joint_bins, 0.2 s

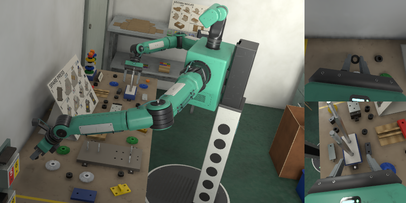R joints 76 46 -87 109 -75 61 -49, 512 -86 871, -15 56 -81, 97 25 0, 72. L joints 63 89 -80 72 -75 40 -16, 545 799 853, 56 8 -82, 13 -99 0, 25. Torso joints 578. Base. Camera -196 1773 1771, 25 -85 -46, -92 -35 15

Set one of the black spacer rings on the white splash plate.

133 130 131 124 124 123 150 167 127 142 133 165 100 128 166 0 128 128 128 128
